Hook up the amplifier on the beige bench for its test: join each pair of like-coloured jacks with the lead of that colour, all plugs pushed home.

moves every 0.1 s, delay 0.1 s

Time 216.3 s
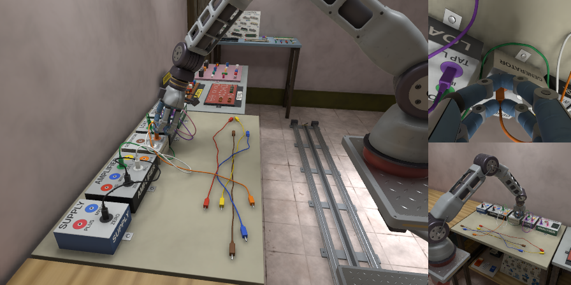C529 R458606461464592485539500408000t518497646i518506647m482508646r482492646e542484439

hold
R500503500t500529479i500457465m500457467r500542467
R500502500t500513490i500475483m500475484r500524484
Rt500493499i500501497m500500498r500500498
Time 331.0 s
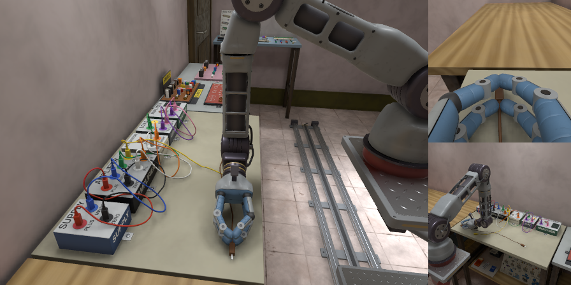C529 R511620359493540409400500508000t518495645i518504646m482507647r482491646e524500414

R500499499503500500500
R500498499502500500500
R500494500503500500500
R500489501
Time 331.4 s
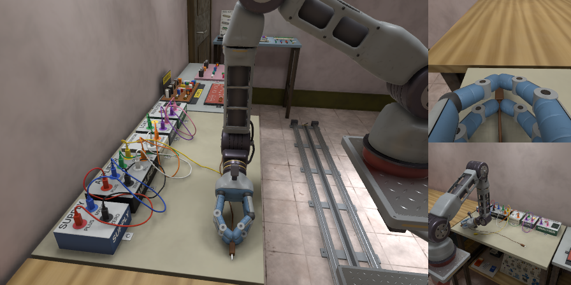C529 R511620359493545411400500508000t518495645i518504646m482507647r482491646e525497413

R500485504
R499479509502500499500
R497472516505500499500
R493467525508500499500
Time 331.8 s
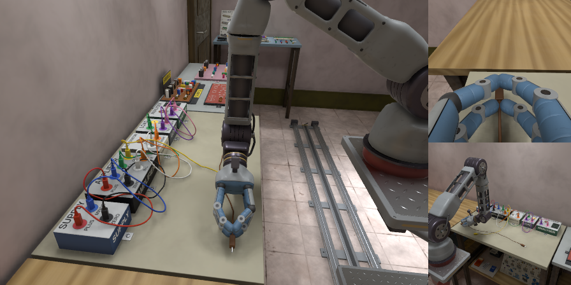C529 R511613362493548412400500508000t518495645i518504646m482507647r482491646e531487414

R489466533511500499500
R485468539513500499500
R482470542514500498500
R479474545514500498500
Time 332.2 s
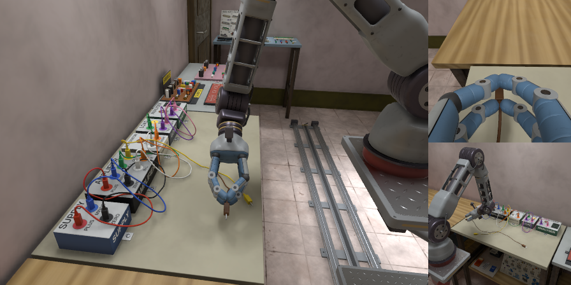C529 R506600376493561421400500508000t518495645i518504646m482507647r482491646e545472418

R478476546514500498500
R476479546514500499500
R475480546515500499500
R474483546516500498500
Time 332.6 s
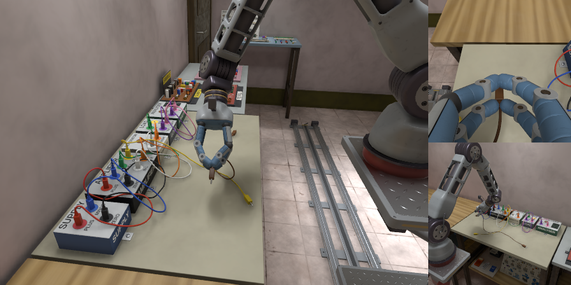C529 R497590395495576435400500509000t518495645i518504646m482507647r482491646e553465420

R473485546517501498500
R471487545517501498500
R470488544517500498500
R468491544518500498500
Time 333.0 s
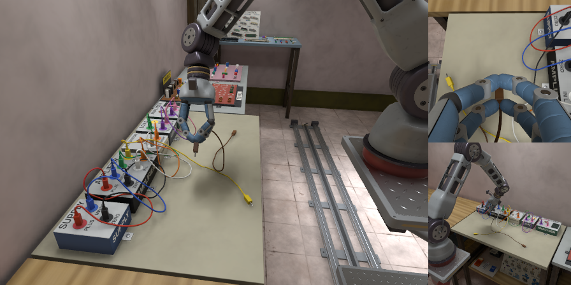C529 R486585414497589454400501510000t518495645i518504646m482507647r482491646e553465421

R467493543519501498500
R466495541520501498500
R465497538520500499500
R464500535520500499500
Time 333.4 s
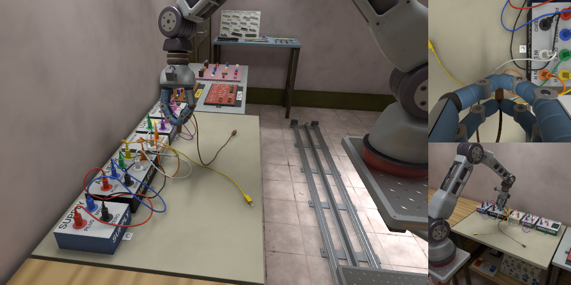C529 R472582433499598479401501511000t518495645i518504646m482507647r482491646e548470422

R464502531520500498500
R465505527520501498500
R465508523521500498500
R465511519520500498500
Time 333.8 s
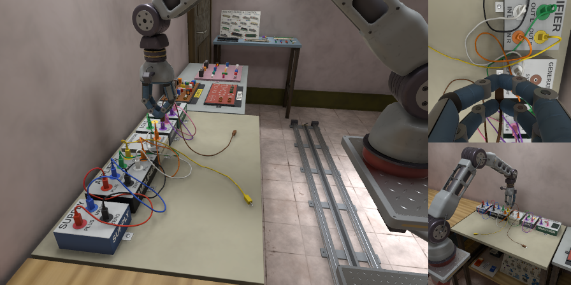C529 R458583446501600506401501512000t518495645i518504646m482507647r482491646e538480420

R466514513519500498500
R470515507517500498500
R474516502515500499500
R480516499511500499500
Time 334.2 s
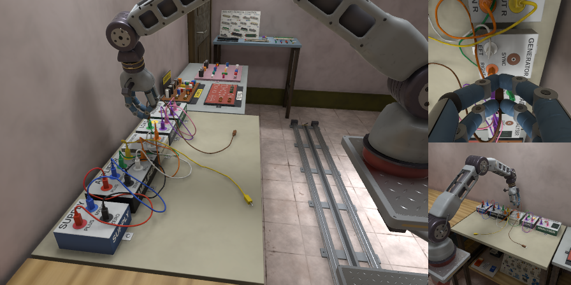C529 R445587452504595531401501512000t518495645i518504646m482507647r482491646e527494416

R485515498506500500500
R492510498
R497503499501500500500
R500500499
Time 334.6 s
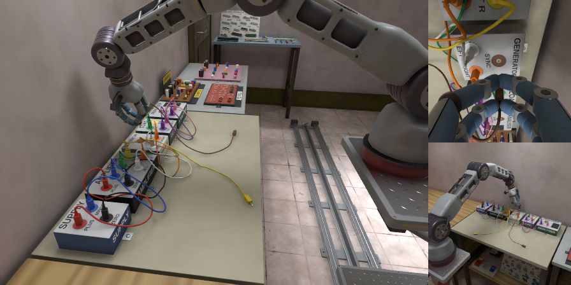C529 R440592452505592538401500513000t518495645i518504646m482507647r482491646e524500414

hold
hold
hold
R500504497
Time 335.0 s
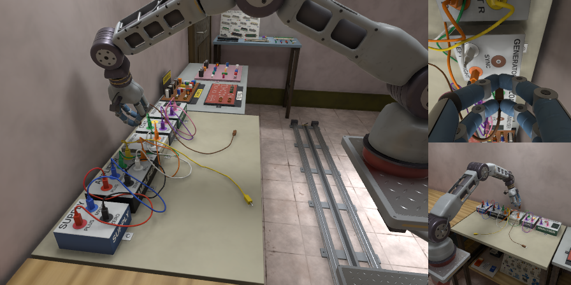C529 R440592452505592539401500513000t518495645i518504646m482507647r482491646e524500414

R500509494
R500514493
R500515494
R499514496
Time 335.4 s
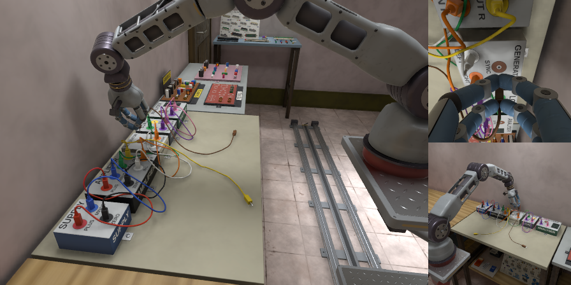C529 R440596450505592539401500513000t518495645i518504646m482507647r482491646e523502413

R499513498
R500510499
R500508499
R500506500
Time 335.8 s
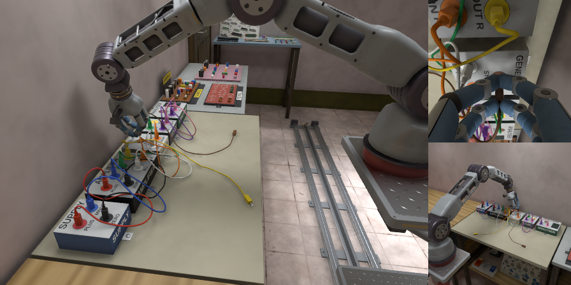C529 R439601449505592539401500513000t518495645i518504646m482507647r482491646e522504413

R500506500
R500506500
R500507500
R500506500
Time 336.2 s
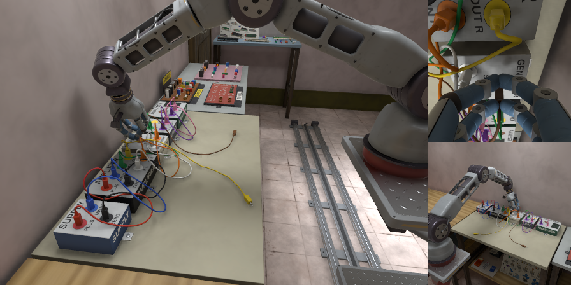C529 R439603449505592539401500513000t518495645i518504646m482507647r482491646e521506413

hold
hold
hold
R500505500
R501508501
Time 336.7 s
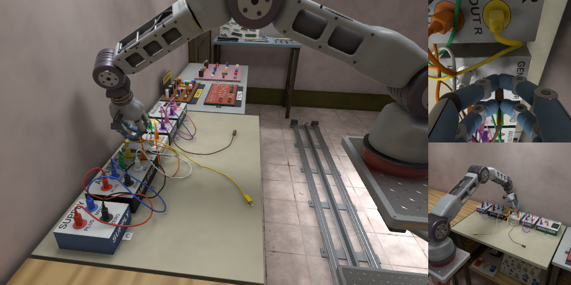C529 R439604449505592539401500513000t518495645i518504646m482507647r482491646e521506413

R501511501
R501511502
R501513502
R501514502
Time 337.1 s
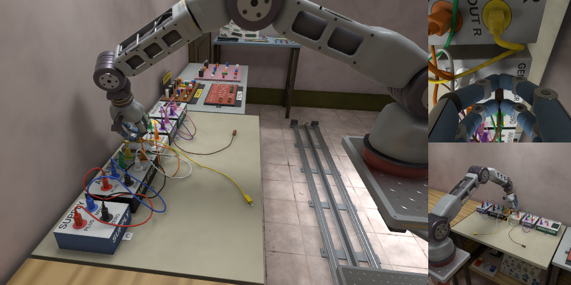C529 R439605449505592539401500513000t518495645i518504646m482507646r482491646e521507413

R501515501
R502512501
R502512500
R502512499
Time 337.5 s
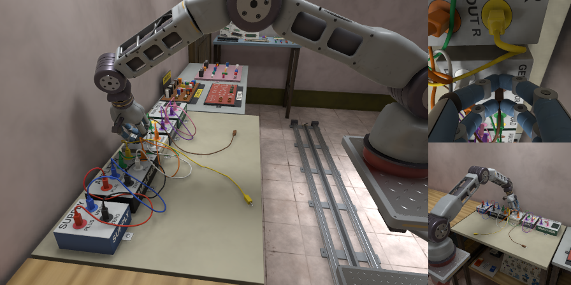C529 R439606449505592540401499513000t518495645i518504646m482507646r482491646e521507413

R501512499
R500512500
R501512501
R501511503
R501508502
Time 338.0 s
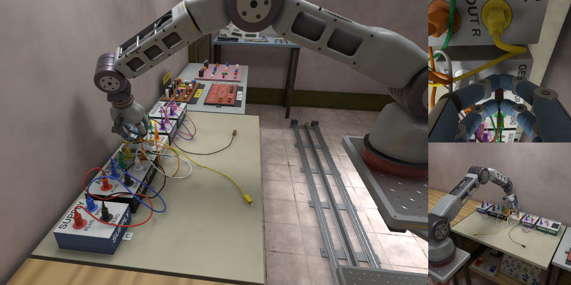C529 R439606449505592540401500513000t518495645i518504646m482507646r482491646e520507413

R500504501
R500503500
R500503500
hold
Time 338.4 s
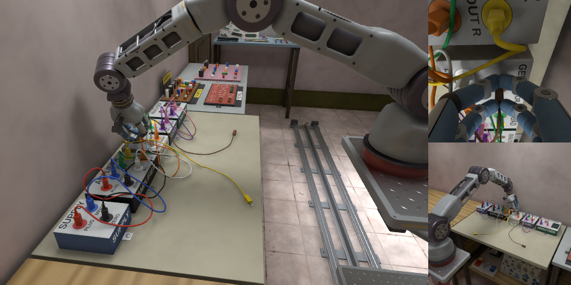C529 R439606449505592539401500513000t518495645i518504646m482507646r482491646e521507413

hold
R500502500t500528480i500460467m500458466r500543467
R500501500t500513491i500478485m500475484r500525484
Rt500494499i500504498m500501497r500501497
R500500500t500487501i500514501m500511500r500491500
R500499500m500512501r500489501
R500496500m500511501r500489501
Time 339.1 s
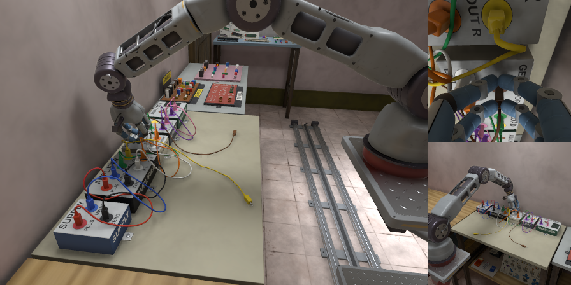C529 R439606449505592539401500513008t518487645i518511645m482512645r482487645e521507413

R500490499m500504501r500496501
R501483498499500500500
R503480495495499499500m500499500r500502500
R505481493491498499500
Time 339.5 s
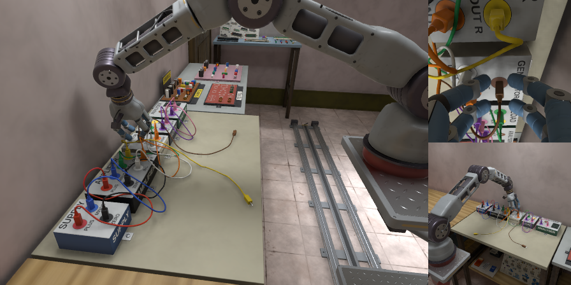C529 R440601448505593538401500513020t518482646i518518646m482519647r482481647e522503413

R509481491486497498500r500501500
R513483489483496498500
R517485486482496497500
R520487484482496497500t500501500i500499500m500499500r500502500
